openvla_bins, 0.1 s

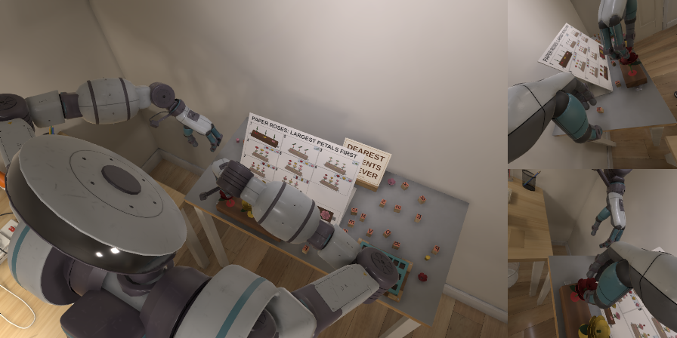R -95 62 1242, 7 54 84, -33 -79 53, 30, tips 22 33 153, 34 82 154, 9 85 154. L -189 -94 1372, 8 56 82, -98 -12 18, 50, tips 21 -23 153, 34 -94 154, 9 -93 155. Base. Camera 1200, -8 -56 -82

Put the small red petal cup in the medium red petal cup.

128 129 129 128 128 128 63 128 128 128 128 128 128 128 128 128 128 128 128 128 128 128 107 128 128 128 128 128 128 128 128 128 128 128 128
